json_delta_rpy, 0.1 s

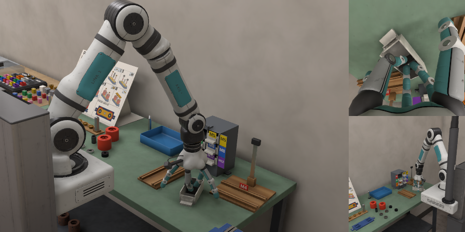R 483 -139 38, 8 0 -100, 92 39 7, 10, tips 0 -12 146, 95 -31 142, 9 11 147, -9 10 147, -95 -31 142. Base. Camera -561 -976 852, 69 62 -38, 68 -73 4

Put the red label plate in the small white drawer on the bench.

{"arm": {"index": {"index_x": 3.4, "index_y": -1.4, "index_z": -2.7}, "middle": {"middle_x": -1.2, "middle_y": -0.3, "middle_z": -0.1}, "ring": {"ring_x": 1.6, "ring_y": 0.1, "ring_z": 0.1}, "little": {"little_x": -2.0, "little_y": -1.2, "little_z": -1.8}}}
